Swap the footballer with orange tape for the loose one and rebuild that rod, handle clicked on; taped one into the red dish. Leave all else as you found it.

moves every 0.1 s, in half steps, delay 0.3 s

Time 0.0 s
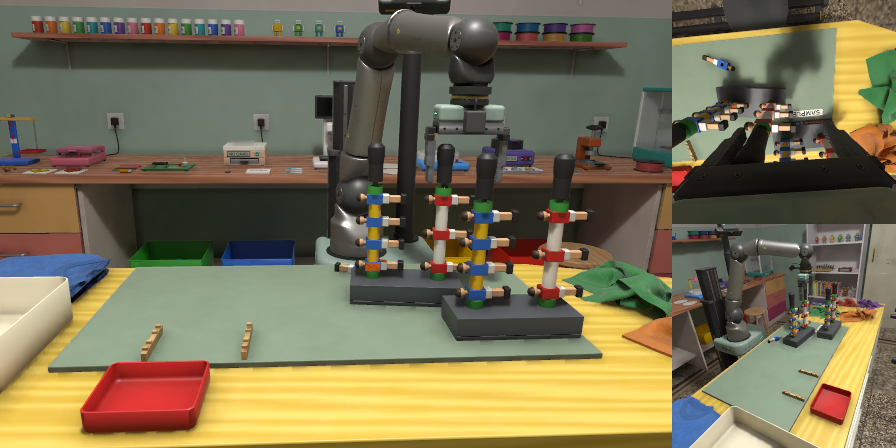C515 R556542472500600500600500505110e526479557

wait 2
R492482500
R484460498
R480432500
R480416500
R483426500
R489452497
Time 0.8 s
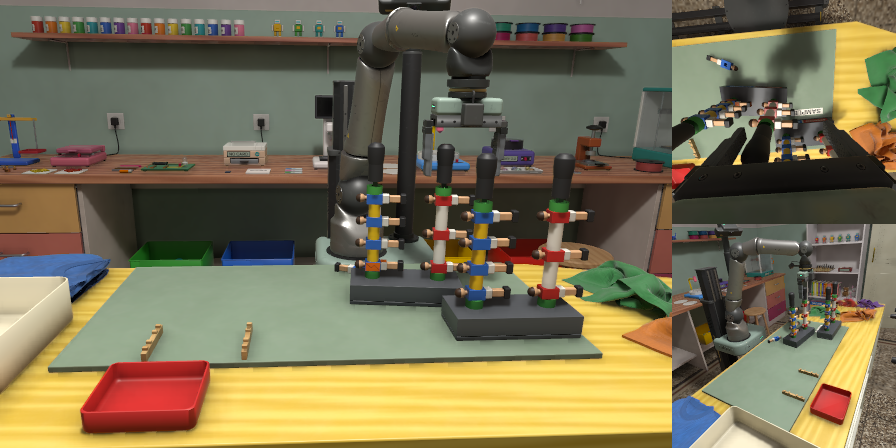C515 R555538472500600500600500505110e525479557

R494476500
hold
R500500500
hold
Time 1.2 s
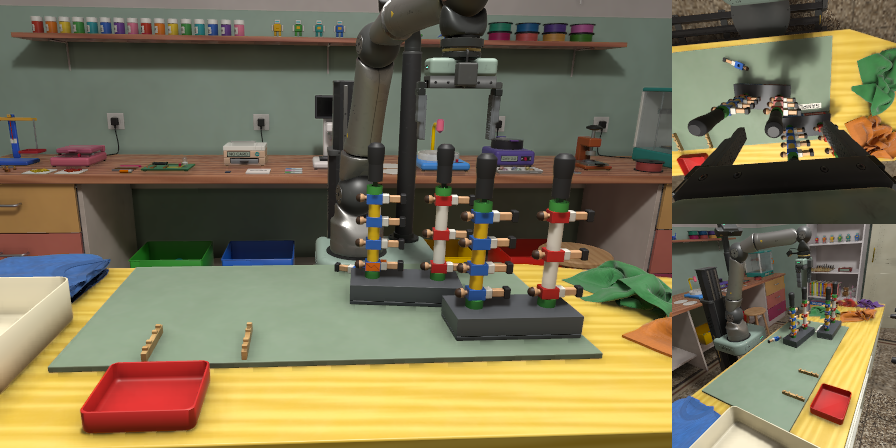C515 R551522472500600500600500505110e525479557

hold
B500494500
B500484500
B500472500
B500462500
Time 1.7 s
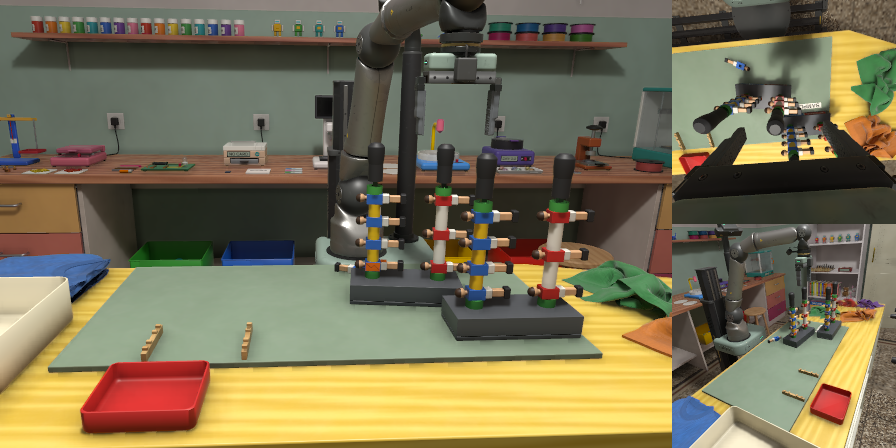C515 R551521472500600500600500505110e525479557

B500453500
B500446499
B500441499
B500438500
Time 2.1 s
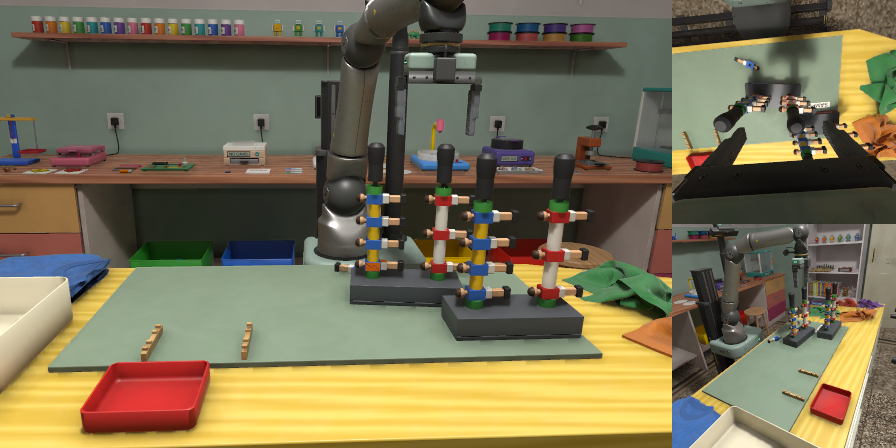C515 R540521471500600500600500505110e514479556

B500436500
B500436500
B500439500
B500444500
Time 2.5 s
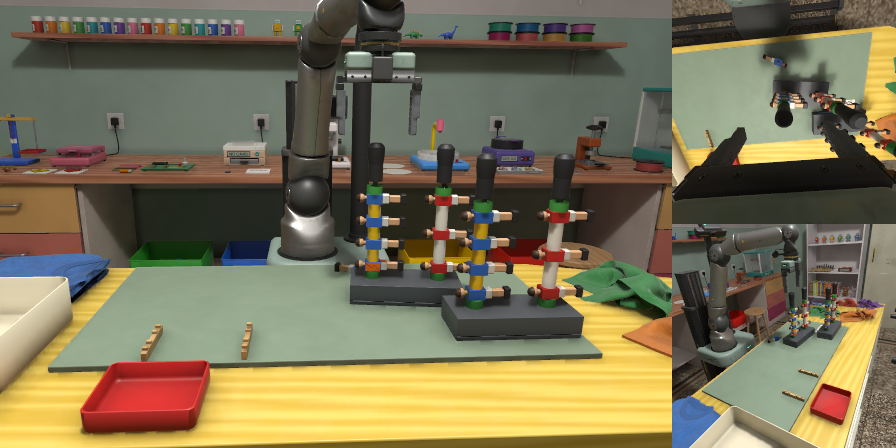C515 R514521470500600500600500504110e488479555

B500450499
B500458499
B500468500
B500478500
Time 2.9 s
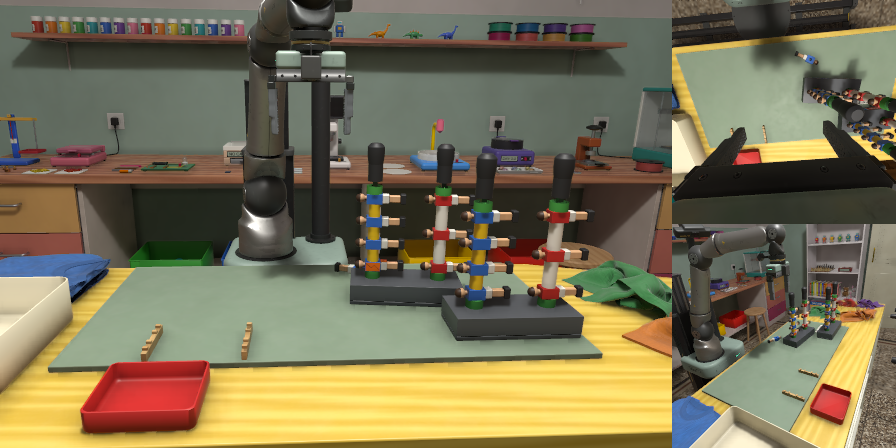C515 R486521469500600500600500504110e460479554

B500489500
hold
hold
hold
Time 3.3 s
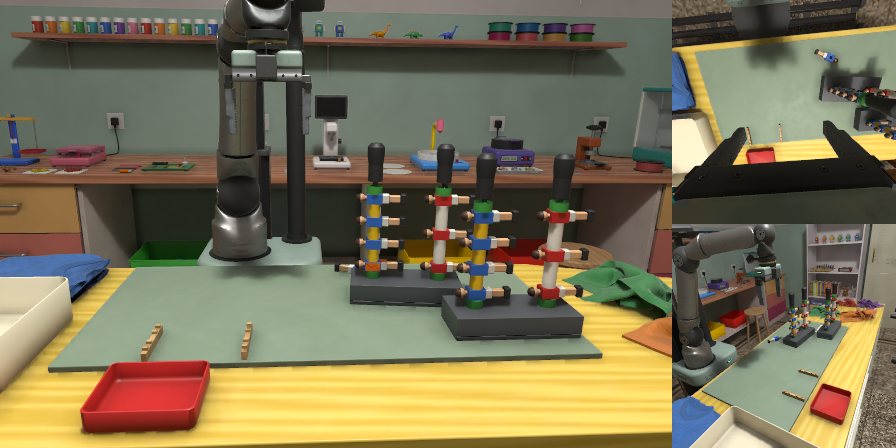C515 R471521468500600500600500504110e445479553

hold
R501500501500498500460
R504502504503490500460
R510506507507478501460
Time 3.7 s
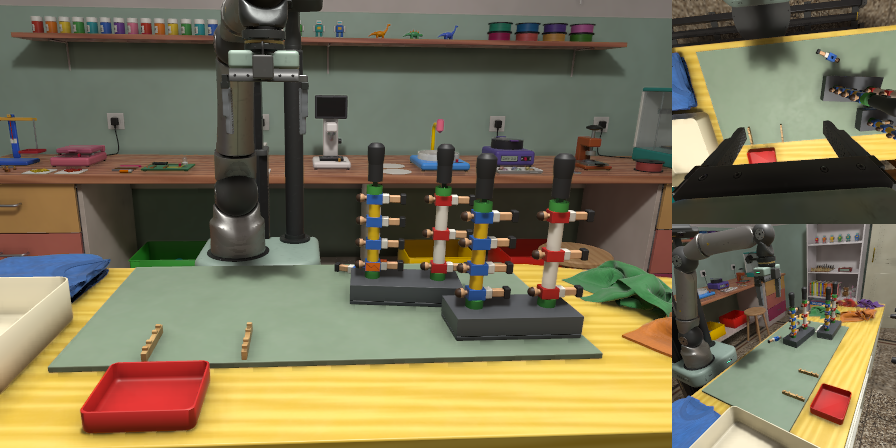C515 R471521468500600500600500504110e445479553

R517512511511460503485
R524516516516446504500
R527516519517440506500
R525516517517440509500
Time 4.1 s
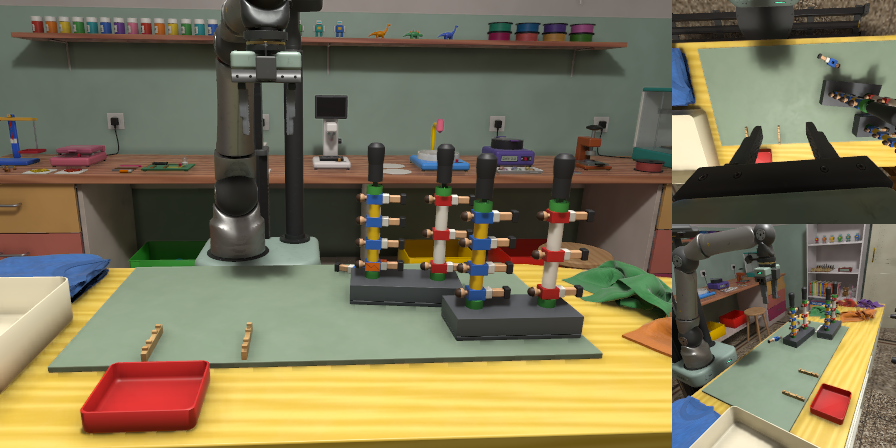C515 R472522469500600502599500513062e445480552

R524514519517440511500
R525516517515438513500
R524514516513438513500
R525512514511438514500
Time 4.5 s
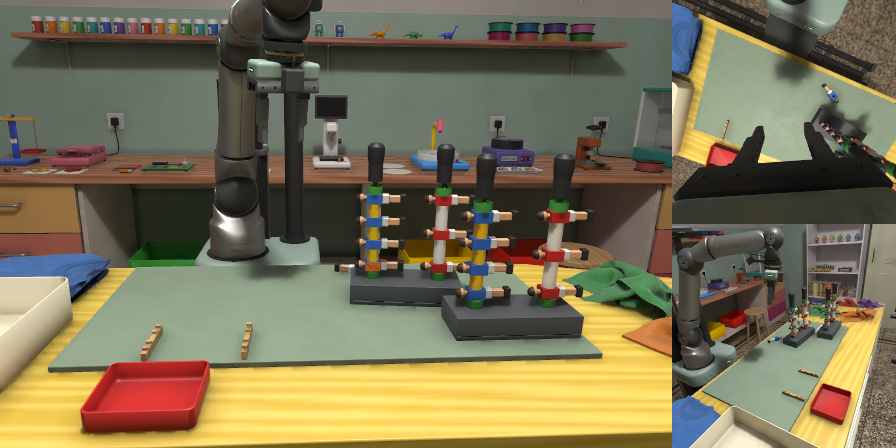C515 R477525473491599513584500554056e448481548

R525512514508440517500
R527512513507440518500
R528510512505440520500
R531510512503438520500
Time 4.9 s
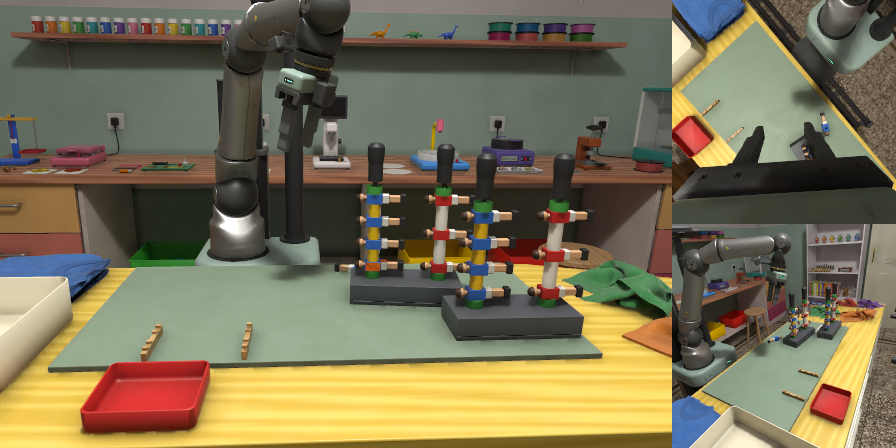C515 R482528476474595515549500587056e452483545

R531510512500438520500
R531508509497440520500
R534508506496440518500
R535508507493438518500
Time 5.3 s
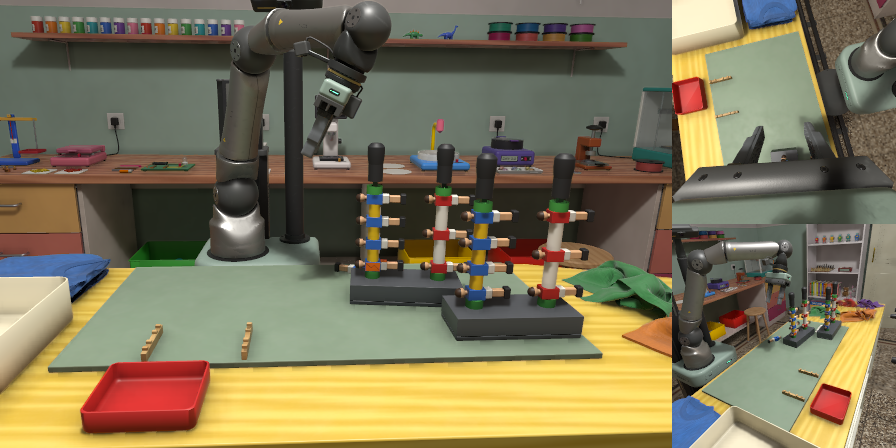C515 R489531479456590502504500600056e456483546

R535508507491440517500
R538508507489440517500
R540508506487438515500
R541508507486438514500
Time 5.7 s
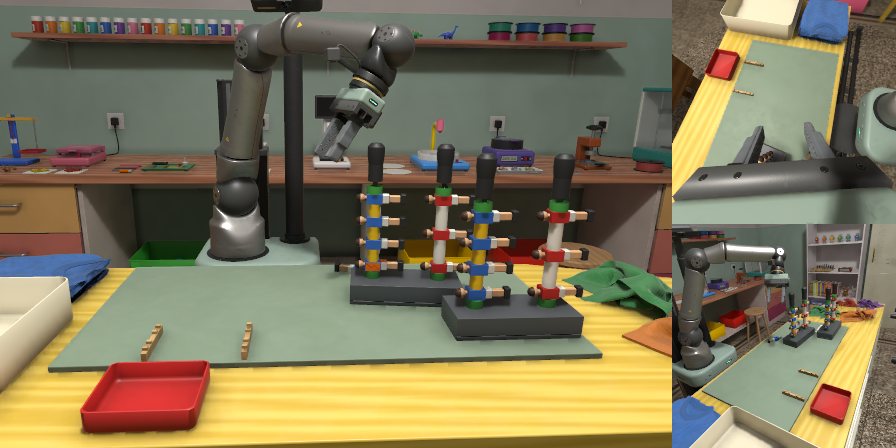C515 R495533481448583480464500593056e457482552

R544508508484440510500
R545506509483440508500
R545506509482440507500
R542506509483442505500
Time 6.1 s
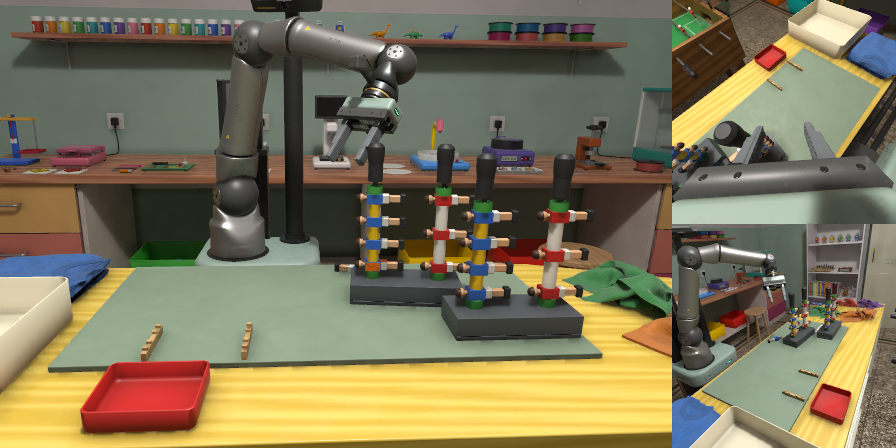C515 R504535482455573449425500566056e454479561

R534506509486456503500
R523504506492472500500
R513502502497486500500
hold
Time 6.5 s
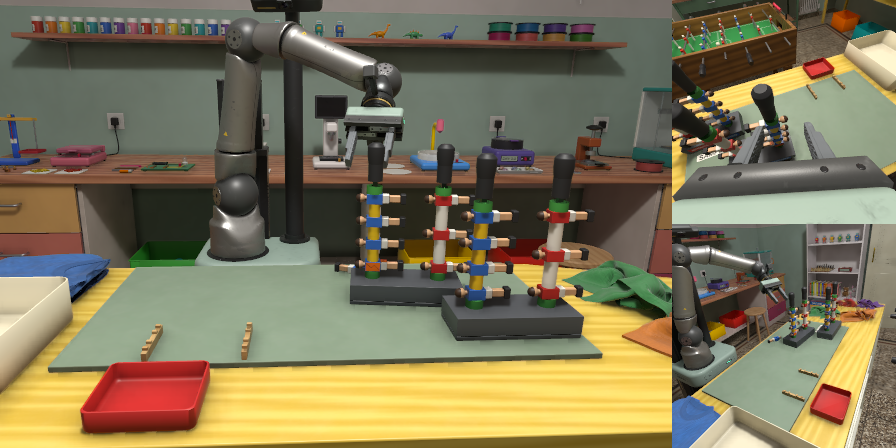C515 R515536484484561422402500520056e448476571

hold
hold
R499500487
R497502475
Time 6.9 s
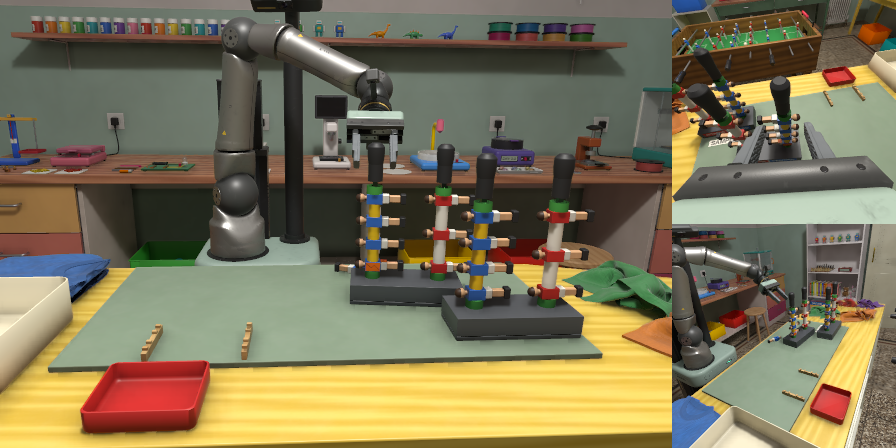C515 R518537485494558419400500507056e446476574

R498506458
R498506449
R498506452
R496504459
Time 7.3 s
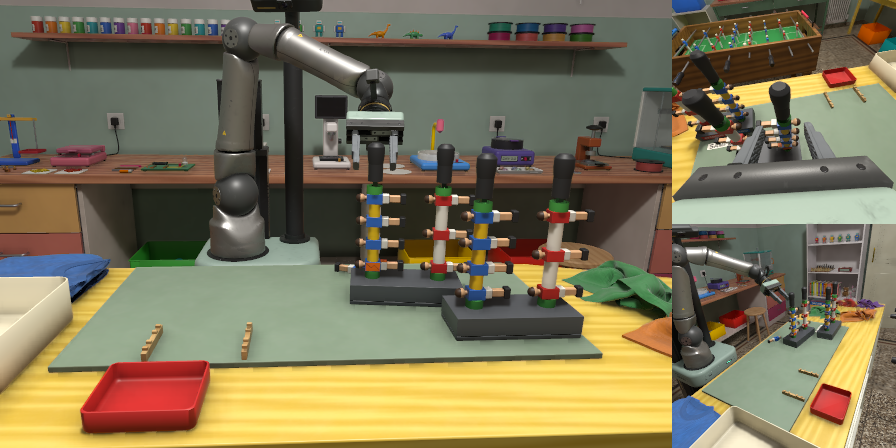C515 R518537481494558419400500507056e446476572

R499502467
R500502475
R499502487
hold
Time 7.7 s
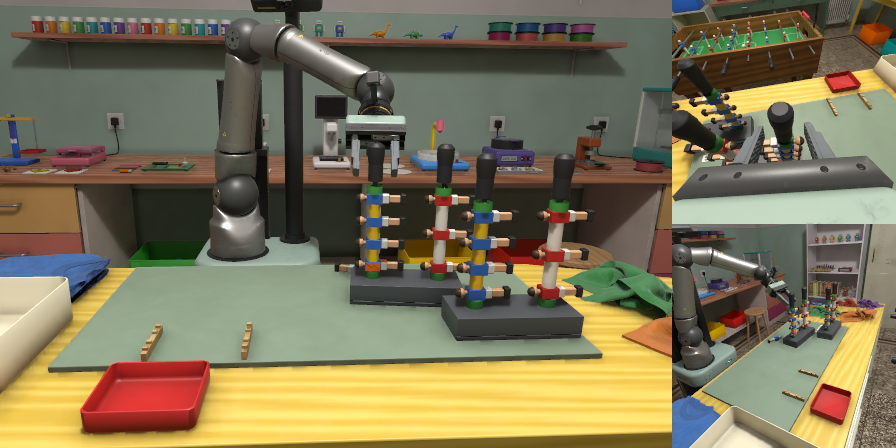C515 R517538471494558419400500507056e449477567

hold
R500500500
R500500500499500499460
R500500500499500499460
R500500500500500500460
